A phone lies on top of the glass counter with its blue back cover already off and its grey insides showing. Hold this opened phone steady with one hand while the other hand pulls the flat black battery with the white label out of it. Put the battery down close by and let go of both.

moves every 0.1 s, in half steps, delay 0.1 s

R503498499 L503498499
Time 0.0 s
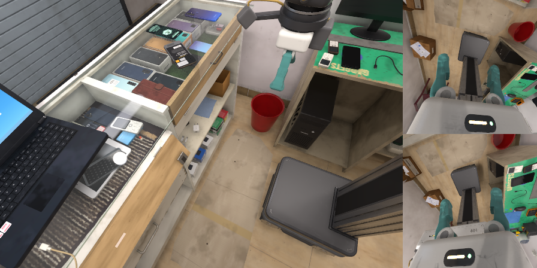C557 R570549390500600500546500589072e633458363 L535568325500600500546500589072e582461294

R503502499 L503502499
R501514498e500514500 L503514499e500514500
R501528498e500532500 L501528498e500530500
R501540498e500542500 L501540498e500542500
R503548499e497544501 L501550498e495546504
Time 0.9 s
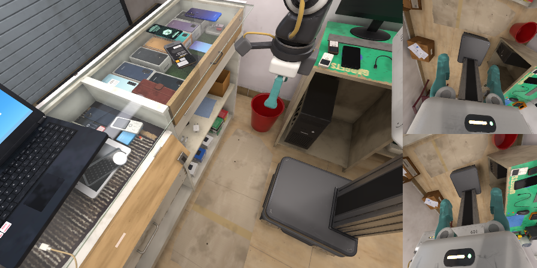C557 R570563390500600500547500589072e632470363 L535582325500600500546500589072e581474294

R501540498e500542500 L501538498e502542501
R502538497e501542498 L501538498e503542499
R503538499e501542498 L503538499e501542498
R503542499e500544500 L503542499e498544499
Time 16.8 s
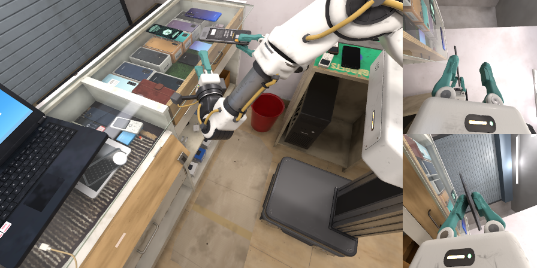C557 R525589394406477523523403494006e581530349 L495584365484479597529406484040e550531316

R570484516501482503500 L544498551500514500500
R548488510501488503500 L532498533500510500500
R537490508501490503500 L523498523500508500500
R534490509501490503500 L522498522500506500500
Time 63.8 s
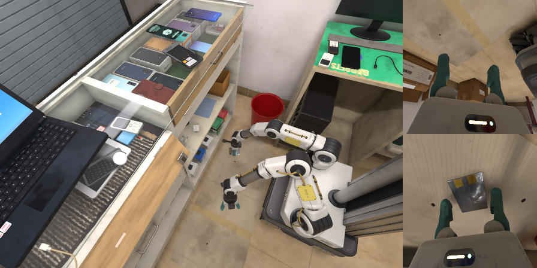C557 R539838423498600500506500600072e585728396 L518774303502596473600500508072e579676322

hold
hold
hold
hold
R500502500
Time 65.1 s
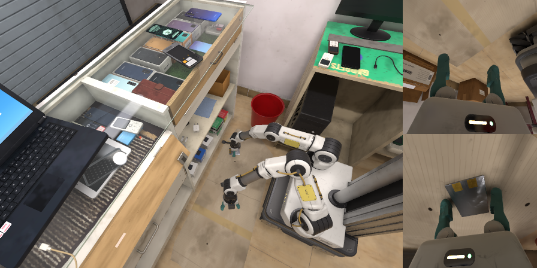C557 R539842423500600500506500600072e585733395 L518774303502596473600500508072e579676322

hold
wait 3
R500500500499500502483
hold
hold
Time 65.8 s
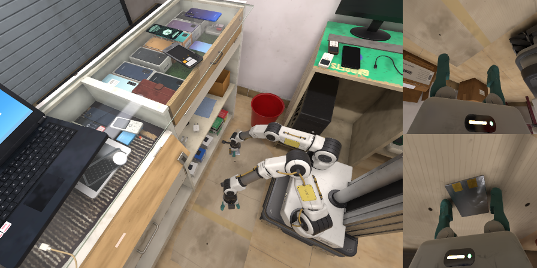C557 R539842423500600500506500600072e586732395 L518774303502596473600500508072e579676322

hold
R501502498500500500500
hold
hold
R503504499500500500495
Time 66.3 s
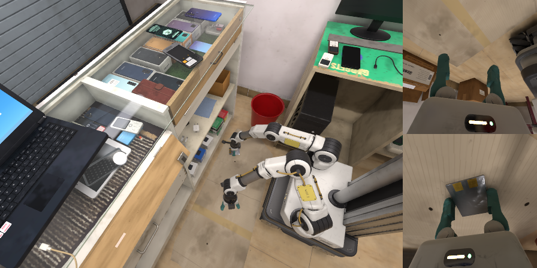C557 R539841423499600500506500600059e585732395 L518774303502596473600500508072e579676322

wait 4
R503502499
R503498499
R503494499
R500490500
R500484500
R500482500
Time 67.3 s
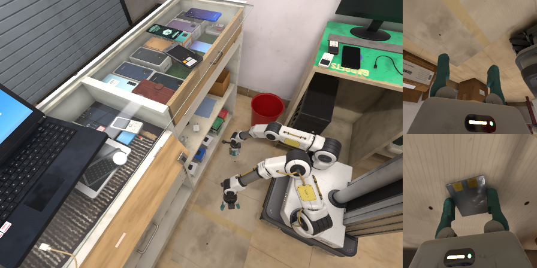C557 R539841423500600500506500600059e585731395 L518774303502596473600500508072e579676322

R500480500
R500480500
R500486500
hold
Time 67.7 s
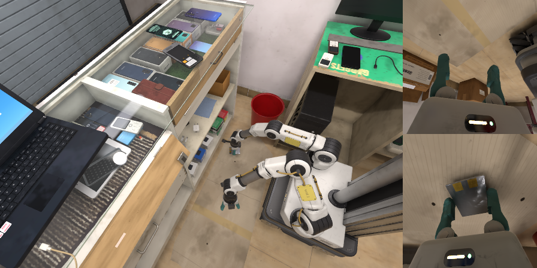C557 R539837423499600500506500600059e585727396 L518774303502596473600500508072e579676322

hold
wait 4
R500496500 L500498500
R500490500e500494500 L500492500e499496502
R500484500e500488500 L500486500e499488502
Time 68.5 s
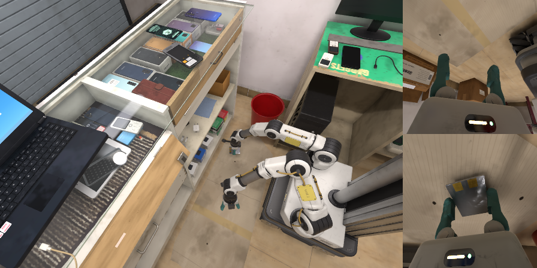C557 R539836423500600500506500600059e585727396 L518774303502596473600500508072e579676322

R501478498e500482500 L500478500e497480501
R501472498e500476500 L501474498e497474501
R500464500e500470500 L501466498e499468502
R500460500e500464500 L502460501e499462502
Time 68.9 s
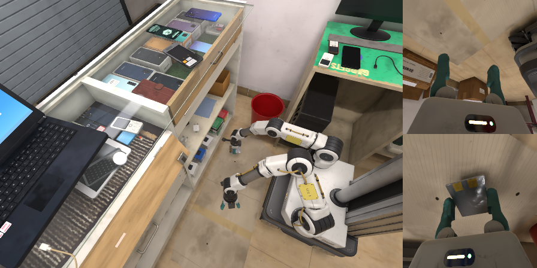C557 R539832423500600500506500600059e585722396 L518769303502596473600500508072e579672322

R502454501e500458500 L502454501e500456500
R502448501e500452500 L500448500e501454498
R500442500e500448500 L501444498e504454498
R500444500e500450500 L501446498e503454499
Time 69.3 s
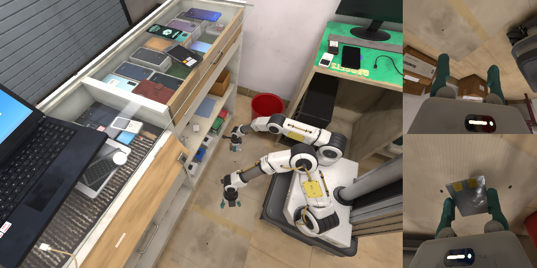C557 R539822423500600500506500600059e585713396 L518759303502596473600500508072e579663321

R500454500e500458500 L500456500e499458502
R501458498e500462500 L500458500e497460501
R501456498e500460500 L500458500e499460502
R500454500e500458500 L501456498e499458502
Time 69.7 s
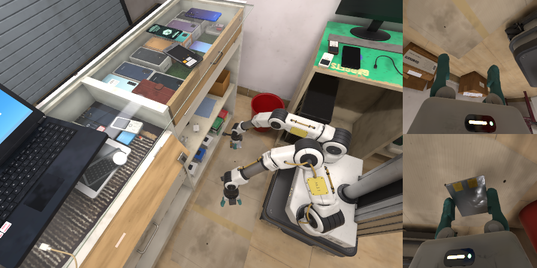C557 R539812423500600500506500600059e585703396 L518749303502596473600500508072e580653321

R500454500e500460500 L501454498e499458502
R500454500e500458500 L500454500e500458500
R500454500e500458500 L502456501e498458499
R500458500e500462500 L500460500e497460501
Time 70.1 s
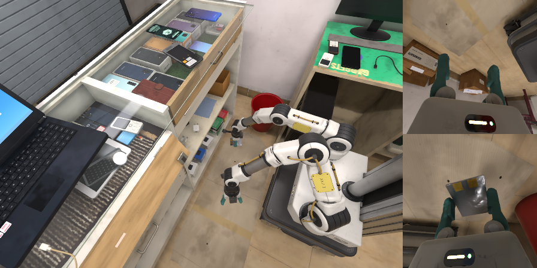C557 R539803423499600500506500600059e585694396 L518740303502596473600500508072e580644321

R500460500e500464500 L501460498e497462501
R500458500e500462500 L501458498e499460502
R503454499e500458500 L502454501e499458502
R501452498e500456500 L500454500e499458502
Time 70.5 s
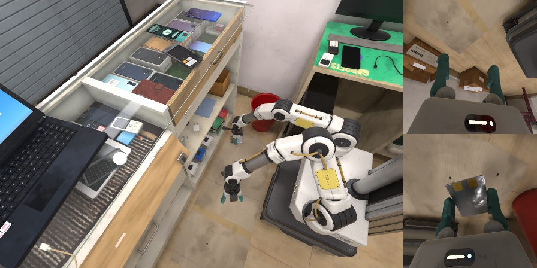C557 R539794423500600500506500600059e585685396 L518732303502596473600500508072e580635321

R500454500e500460500 L501456498e497460501
R500458500e500462500 L501458498e497460501
R500454500e500458500 L500454500e500458500
R500456500e500460500 L500458500e499460502
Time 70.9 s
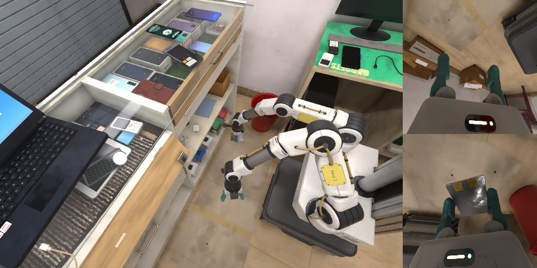C557 R539785423500600500506500600059e585676396 L518722303502596473600500508072e580626321

R501458498e500462500 L501460498e496462502
R503456499e500460500 L501456498e499458502
R502454501e498458499 L503456499e499458502
R500452500e498458499 L502454501e500456500
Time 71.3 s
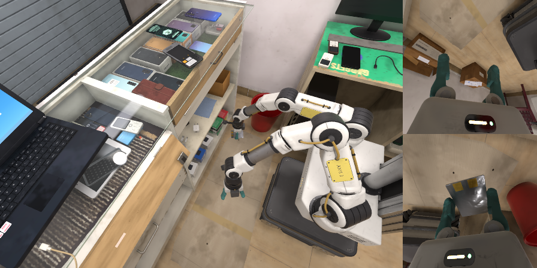C557 R539776423500600500506500600059e585667396 L518714303502596473600500508072e580618321

R501456498e500460500 L500456500e497460501
R501454498e500458500 L501454498e500458500
R500456500e500462500 L501458498e499460502
R500456500e500462500 L501458498e497460501
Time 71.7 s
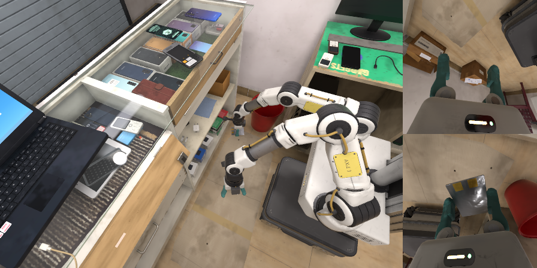C557 R539767423500600500506500600059e585658396 L518704303502596473600500508072e580608321

R500456500e500460500 L500456500e497460501
R501456498e500460500 L502456501e499460502
R501456498e500460500 L502458501e499460502
R500456500e500462500 L501460498e497460501
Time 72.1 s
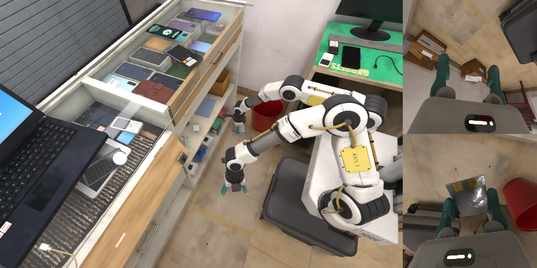C557 R539758423500600500506500600059e585650396 L518696303502596473600500508072e580600321

R500458500e500462500 L501458498e497460501
R502454501e500458500 L501454498e499458502
R503452499e500458500 L501454498e499458502
R501452498e500458500 L501454498e499458502
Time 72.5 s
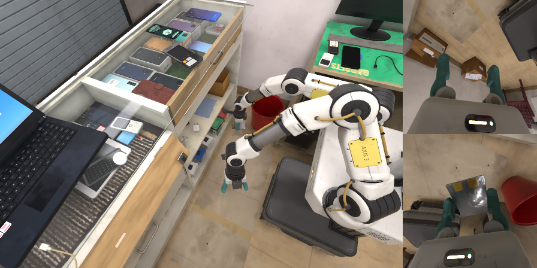C557 R539750423500600500506500600059e585641396 L518687303502596473600500508072e580591321

R501456498e500460500 L501456498e499458502
R500458500e500464500 L502458501e497458501
R500462500e500468500 L503464499e494462503
R501468498e500474500 L501470498e492466505
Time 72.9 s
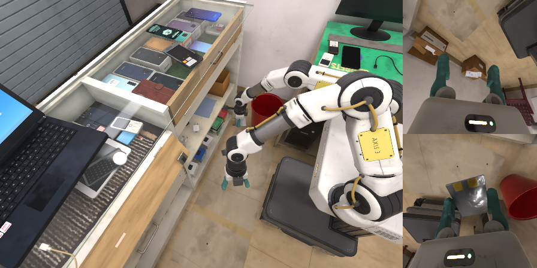C557 R539741423500600500506500600059e585632396 L518678303502596473600500508072e580582321

R501476498 L501478498e495478504
R503484499 L500484500e499486502
R502490501 L500490500
hold
